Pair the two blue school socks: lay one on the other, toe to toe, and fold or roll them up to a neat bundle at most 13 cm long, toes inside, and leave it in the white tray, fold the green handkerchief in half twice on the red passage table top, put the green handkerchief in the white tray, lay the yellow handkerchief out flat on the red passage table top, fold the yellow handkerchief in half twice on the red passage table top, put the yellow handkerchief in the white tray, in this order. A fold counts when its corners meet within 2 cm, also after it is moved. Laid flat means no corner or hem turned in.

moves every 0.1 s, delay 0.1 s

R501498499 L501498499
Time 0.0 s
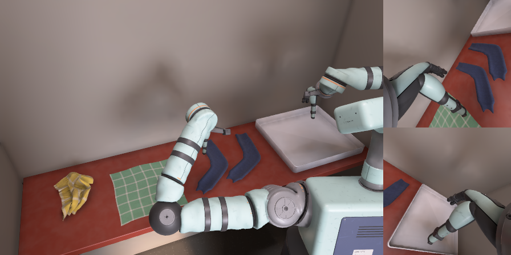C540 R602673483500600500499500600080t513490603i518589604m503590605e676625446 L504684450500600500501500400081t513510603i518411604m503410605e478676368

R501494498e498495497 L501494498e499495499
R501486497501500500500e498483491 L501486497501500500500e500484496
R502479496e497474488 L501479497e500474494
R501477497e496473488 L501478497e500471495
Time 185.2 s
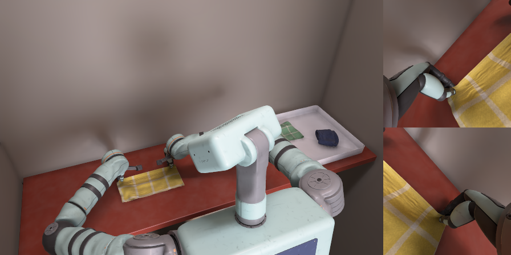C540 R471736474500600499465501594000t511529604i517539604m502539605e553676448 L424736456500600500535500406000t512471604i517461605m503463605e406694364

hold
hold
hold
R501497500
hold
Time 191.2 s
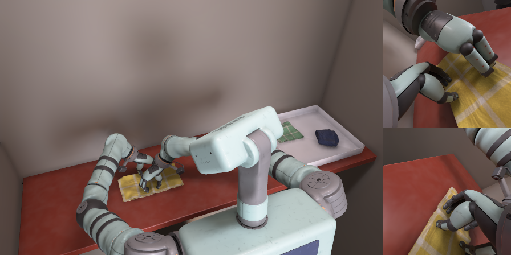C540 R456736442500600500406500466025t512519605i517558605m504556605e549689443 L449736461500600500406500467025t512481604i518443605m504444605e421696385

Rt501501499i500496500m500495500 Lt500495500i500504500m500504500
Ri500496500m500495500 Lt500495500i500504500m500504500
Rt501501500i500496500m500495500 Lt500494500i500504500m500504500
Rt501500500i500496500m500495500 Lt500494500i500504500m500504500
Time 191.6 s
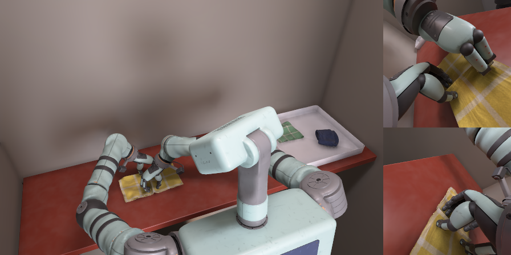C540 R456736442500600500406500466019t512519604i517553605m504550605e548689443 L449736461500600500406500467018t512479605i518447605m504448605e421696384

Ri500496500m500495500 Lt500499499i500504500m500504500
Ri500496500m500495500 Li500505500m500504500
Ri500497500m500495500 Li500505500m500504500
Ri500497500m500495500 Li500505500m500504500
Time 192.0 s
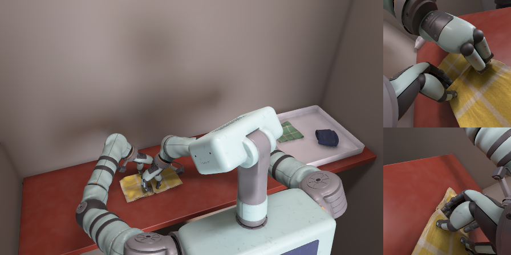C540 R456736442500600500406500466013t512519604i517547605m504543605e549689443 L449736462500600500406500467011t512477604i518453605m504454605e421696385

Ri501497500m500495500 Lm500504500
Li500499500m500504500
Ri500498501m500497500 Lm500504500
Ri500498501 Lm500504500
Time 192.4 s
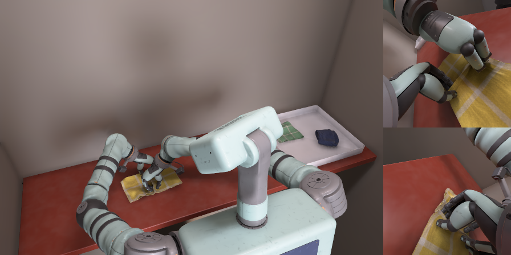C540 R456736442500600500406500466009t512520604i518544604m504539605e549689443 L450736462500600500406500467008t512477604i518455605m504458605e421696384

Ri500497500 Lt500498500i500501500m500499500
Ri500496499 Lt501492499i500505499m500501499
Rt501504500i500501500 Lt502486497i500508497m500502498
Rt501510499i500498499m500499499 Lt502484496i499509496m500504498
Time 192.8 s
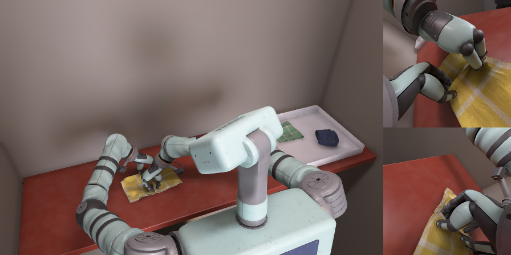C540 R456736442500600500406500466006t512519604i518540604m504538605e548689443 L449737461500600500406500467004t513475604i518457605m504459604e421696384

Rt502516497i499494498m500497498 Li499508497
R501502500t502519495i499492496m501495497 L500501499t501488496m500504498
R501496500i499492497 L500496499t501487496i500508497
R501489500t502516496 L499488500i499508497m501505499
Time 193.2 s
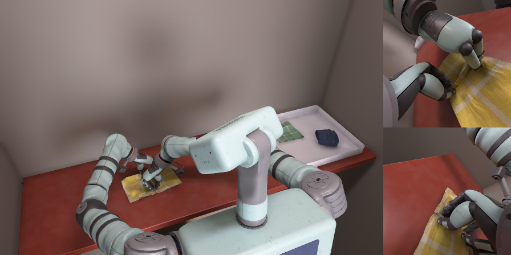C540 R456736443500600500406500466000t512525604i517538604m505537604e549689443 L449737461500600500406500467000t513471603i517459604m503460604e421696384

R501479499 L500479499m501505499
R502473498t502517495i499492496m498495498e500484504 L502473498t501486495i499510496
R502474498e499484503 L502474498m500505498
R502479499i499491496 L501479498
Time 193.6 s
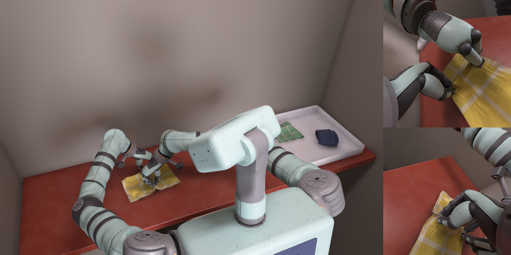C540 R456726443500600500406500466000t512526604i515538604m504538605e549682445 L449727461500600500406500466000t514471604i519460605m504462605e419691384

R501489499 L501488499
R501496500 Lt500485495m501505498
Rt502518495 L501499500
R501499499
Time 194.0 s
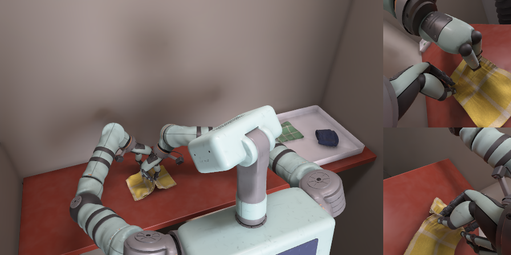C540 R456724443500600500406500466000t512525604i517537604m503537605e549681446 L449724461500600500406500466000t514471604i520460605m504463605e418690385

hold
Rt502518494
hold
hold
R501499499
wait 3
